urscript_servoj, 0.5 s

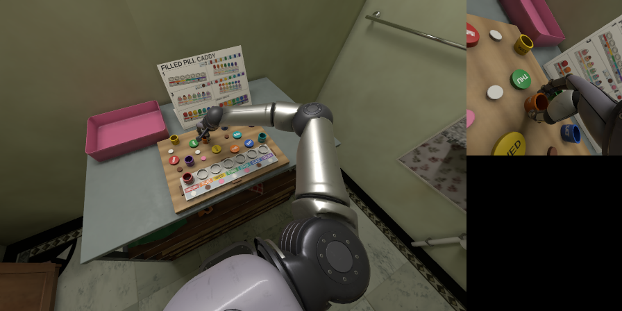R joints 99 44 65 90 71 41 -136, 600 -126 54, 0 0 -100, 97 26 0, 32, tips 13 14 105, 20 58 106, 5 60 106, -8 34 55. Torso joints 768. Base. Head -26 55. Camera 116 -33 590, 51 -25 -82, -44 -90 0
servoj([1.7277, 0.7625, 1.1294, 1.5711, 1.2317, 0.7104, -2.3706])
rq_move(154)
set_thumb([0.013, 0.014, 0.105])
set_index([0.020, 0.058, 0.106])
set_middle([0.005, 0.060, 0.106])
set_ring([-0.008, 0.034, 0.055])
set_torso([0.768])
set_base([0.000, 0.000, 0.0000])
set_head([-0.4555, 0.9601])

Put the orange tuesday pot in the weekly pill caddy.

servoj([1.8051, 0.8422, 1.1596, 1.8097, 1.1467, 0.8502, -2.2037])
rq_move(207)
set_thumb([0.014, 0.027, 0.103])
set_index([0.019, 0.053, 0.104])
set_middle([0.005, 0.053, 0.104])
set_ring([-0.008, 0.034, 0.052])
